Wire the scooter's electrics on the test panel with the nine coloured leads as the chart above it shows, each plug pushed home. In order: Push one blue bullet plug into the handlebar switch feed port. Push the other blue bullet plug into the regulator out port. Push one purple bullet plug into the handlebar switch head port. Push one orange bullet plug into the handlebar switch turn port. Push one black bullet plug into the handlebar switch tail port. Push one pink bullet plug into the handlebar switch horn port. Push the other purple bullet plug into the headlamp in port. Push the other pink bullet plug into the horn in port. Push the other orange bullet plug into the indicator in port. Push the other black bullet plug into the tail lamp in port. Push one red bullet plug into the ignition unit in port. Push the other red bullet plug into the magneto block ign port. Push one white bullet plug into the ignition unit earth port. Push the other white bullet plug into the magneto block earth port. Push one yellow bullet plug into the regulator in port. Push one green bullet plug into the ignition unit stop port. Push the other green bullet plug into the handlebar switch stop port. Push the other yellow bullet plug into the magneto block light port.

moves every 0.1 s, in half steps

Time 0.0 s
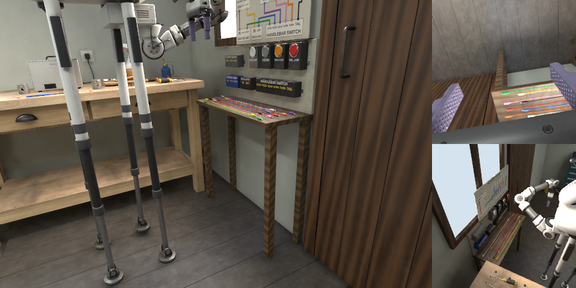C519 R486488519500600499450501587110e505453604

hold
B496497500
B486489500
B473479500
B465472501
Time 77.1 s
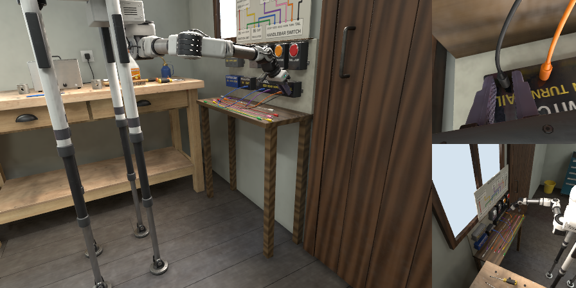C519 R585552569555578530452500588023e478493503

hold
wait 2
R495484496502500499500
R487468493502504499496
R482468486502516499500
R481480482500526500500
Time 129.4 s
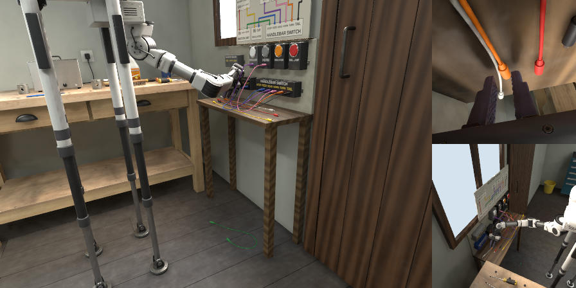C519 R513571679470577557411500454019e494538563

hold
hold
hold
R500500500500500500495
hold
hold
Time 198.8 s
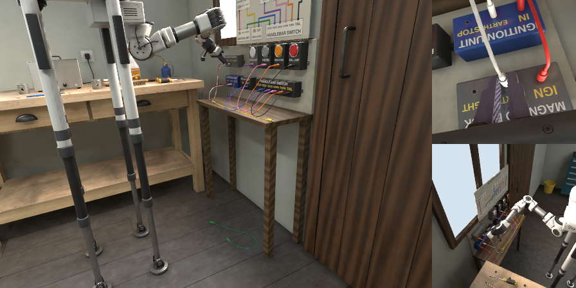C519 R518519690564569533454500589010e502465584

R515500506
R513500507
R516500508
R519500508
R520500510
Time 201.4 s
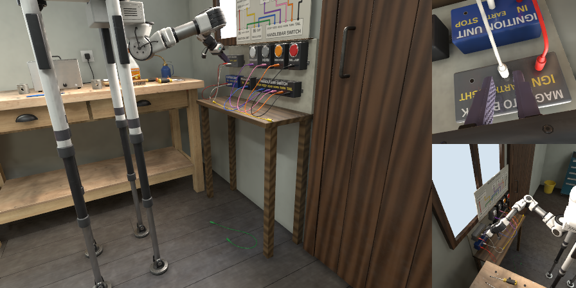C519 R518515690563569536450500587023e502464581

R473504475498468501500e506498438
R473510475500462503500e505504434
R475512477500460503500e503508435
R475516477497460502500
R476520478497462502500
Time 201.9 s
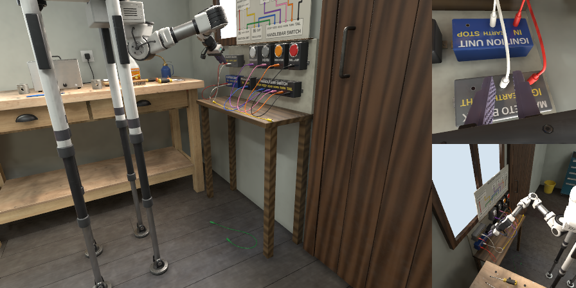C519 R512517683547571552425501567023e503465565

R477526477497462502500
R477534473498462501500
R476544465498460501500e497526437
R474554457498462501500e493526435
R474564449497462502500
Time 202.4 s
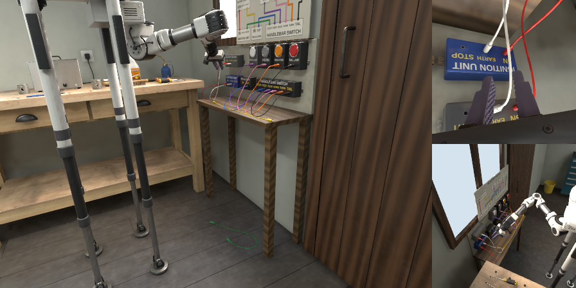C519 R505527675526573563407501538023e503472549

R474572447496462501500
R477576447497460500500e488532441
R477578447497460500500e487528447
R480580447497462500500e487528457
R481582452497462500500
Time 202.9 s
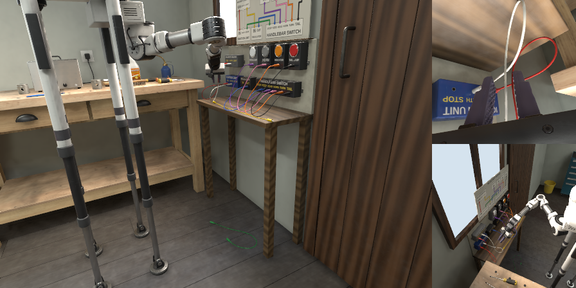C519 R499546662503575566400501504023e500480535

R482582453497462500500
R486576458497464500500
R488568464497468500500
R492554473497474500500
R494536482497482500500e498528497
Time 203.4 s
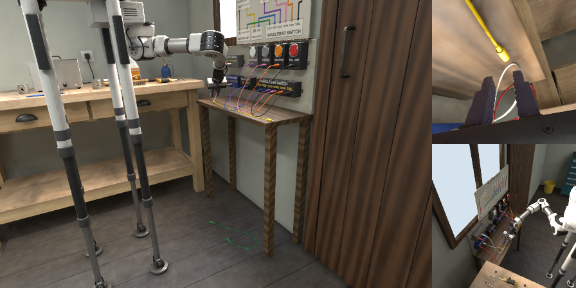C519 R495564652484576563403500475023e497494529

R498518491
hold
hold
R500500500
R498502501
R497512512
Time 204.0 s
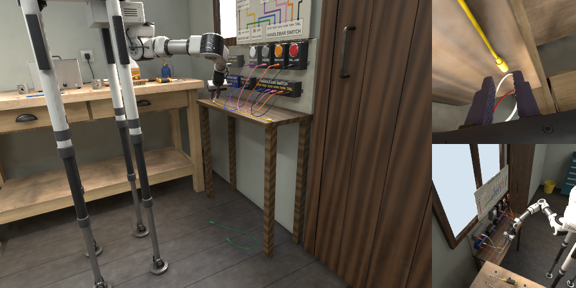C519 R495567651482577562404500472023e497495529

R495524524500502500500
R495528524500504500500
R497526515
R498522507
R500520503
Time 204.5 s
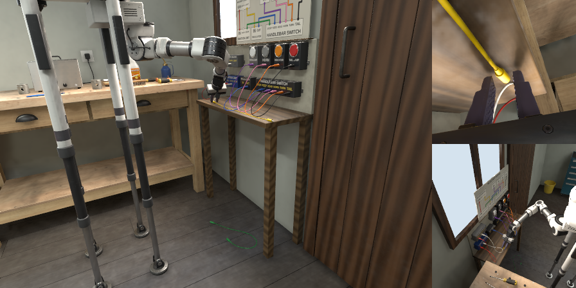C519 R494573655483577562404500473023e499498533

hold
R500506500
hold
hold
R500502500500500500476
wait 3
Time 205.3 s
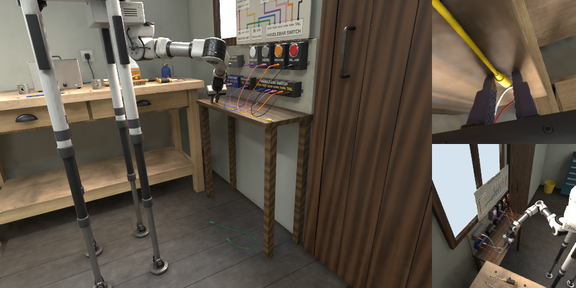C519 R494574655483577562404500473013e499499534

hold
hold
hold
hold
R502482499e500482497
R502462499500502500500e500468497
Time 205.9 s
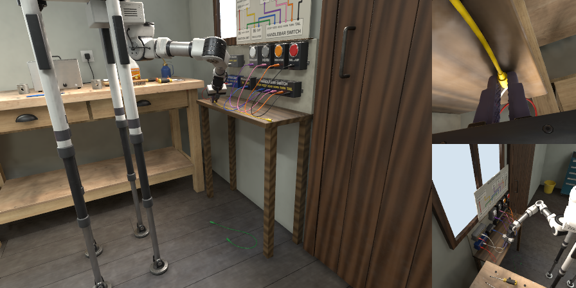C519 R494572655483577562404500474010e499498533

R503448500500512500500
R504450499503522500500
R513460500503530500500
R517474499500534500500
R521482501498538501500
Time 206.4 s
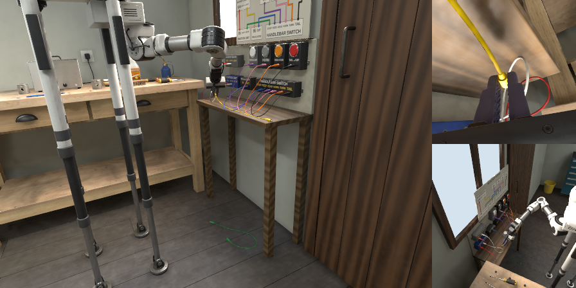C519 R497562655498576565400500496010e499488531

R524484502498540501500
R527486502500540500500
R528486504500538500500e500530503
R534486505500540500500e503528510
R536486505500540500500
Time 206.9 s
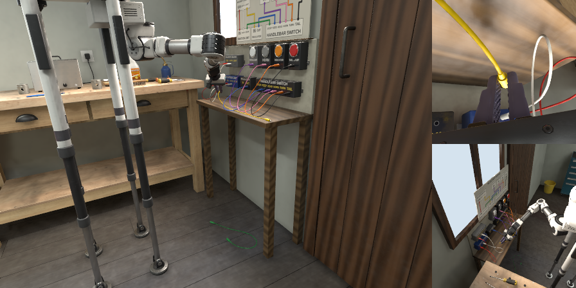C519 R505558656520577561405500531010e499494531

R539488505500540500500
R540488507500538500500
R540488507500538500500
R543488507500540500500e513510533
R545490506500540500500
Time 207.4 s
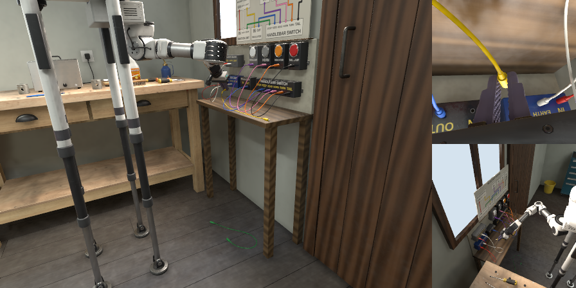C519 R515555658540576551421500561010e501500537

R546490508500540500500
R548492506498538501500
R546492508498538501500
R543492507500536500500
R538494507500532500500e509502538
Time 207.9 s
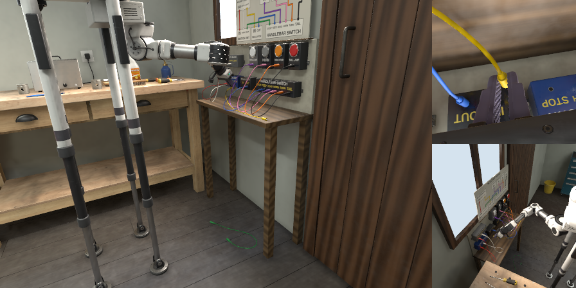C519 R527553660554577535445500584010e504502548

R531496504500524500500e507496532
R520498503500516500500
R508500501
hold
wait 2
R512496496498500501500
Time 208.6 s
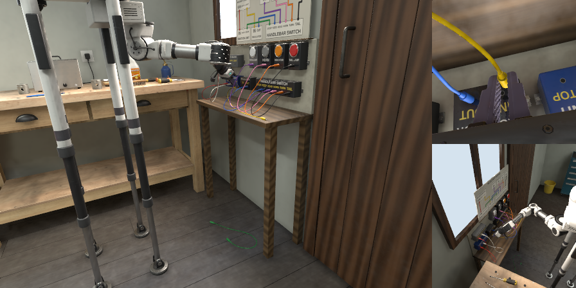C519 R530553660557577530454500589010e505502552

R524494492
R526494495
R521496501
R515498506
R513500507
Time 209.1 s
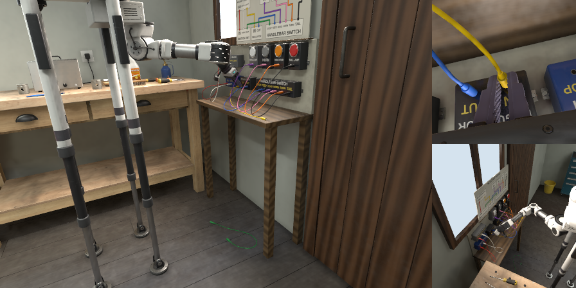C519 R535552660556577529453500588010e505501552

R515500506
R516500508
R519500508
R522500509e502492506
R519500508e502494509
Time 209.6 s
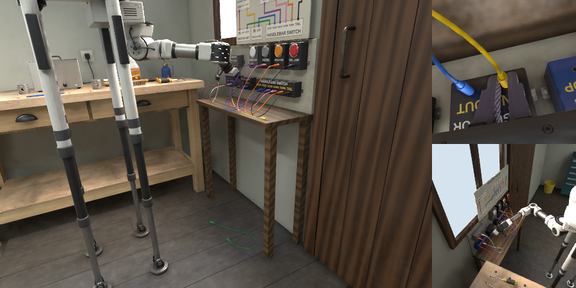C519 R538552661555578529453500589011e505501554

hold
R510500503
R506500501
hold
hold
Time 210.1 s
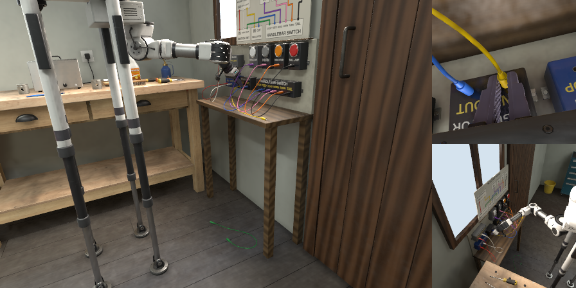C519 R538552661556578529453500588010e505501553

R500500500500500500500
hold
hold
hold
R500500500500500500513
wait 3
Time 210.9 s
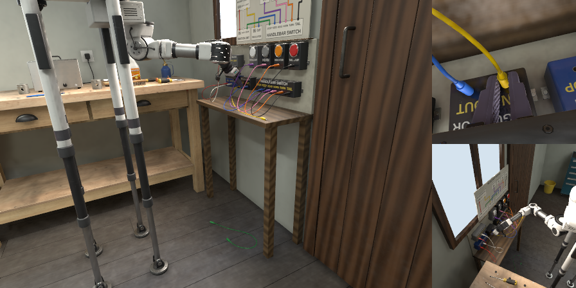C519 R538552661556578529453500588020e505501553

hold
hold
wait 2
R494482495502498499500
R484466489502496499516
R467470477502486499500
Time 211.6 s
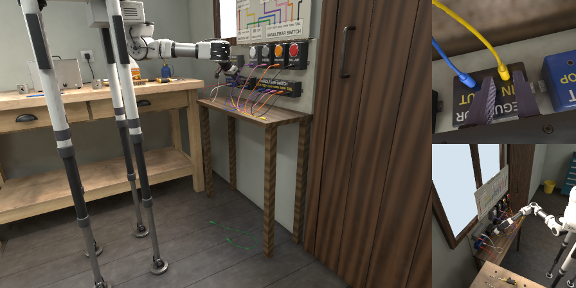C519 R535547660555577531451500587024e505500551

R450486468500474500500e487486440
R442498456498464501500e479486423
R435502451497460502500e473490415
R433506448498460501500e466500413
R433506448503460498500e458498409
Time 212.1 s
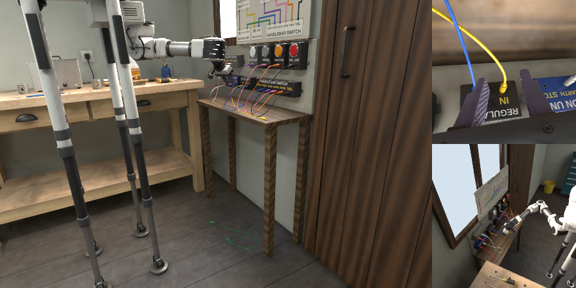C519 R520547648543578546427500568039e499498533

R439506446506460495500
R445506444506460495500
R452506441505458496500
R456506438502458499500e438456419
R460506438497460502500
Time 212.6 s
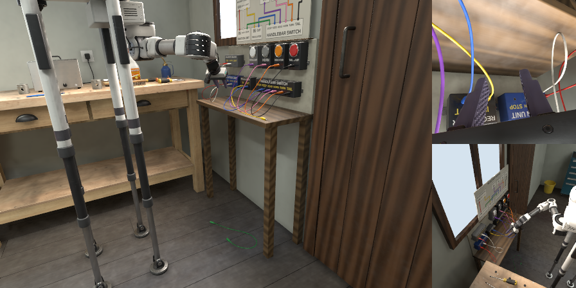C519 R506549633525575561407501537039e484494509

R462506436492460503500
R467506437490460503500
R467508437487460503500
R468510439484462502500
R468510439481462502500
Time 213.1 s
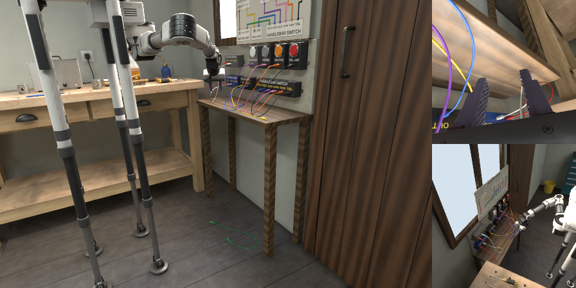C519 R497551617503582557400501504039e473480499

R470510437480462500500
R470510437480462500500
R468510439480464497500e479482489
R471510439479464496500
R471510439478464494500
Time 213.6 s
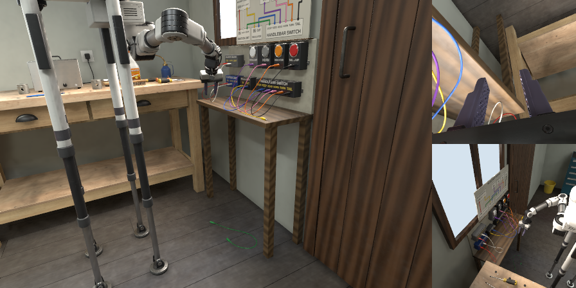C519 R490553601489591541404501472039e466476495

R472510441478466494500
R475510444480468493500
R477508450481472492500e486470498
R482506461487478493500e487474500
R488504474491486494500
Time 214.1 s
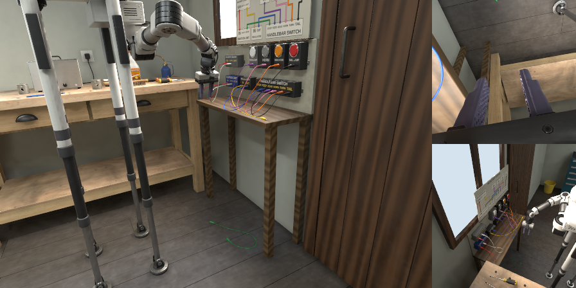C519 R484555589486596524414500449039e462470494

R495504486496492498500
hold
R500500500498500501500
hold
R500500500
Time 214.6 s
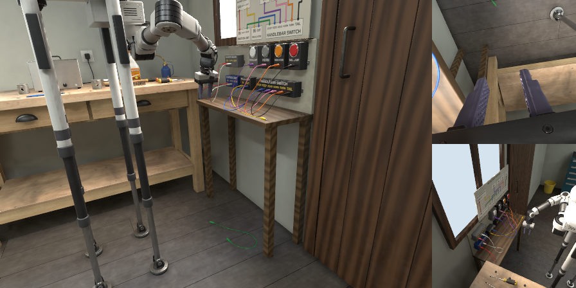C519 R483555588486597522415500448039e462469494

hold
R500506500e498504501
R500514500e499514498
R500524500e500524500
R500532500e500532500
R500542500e500542500
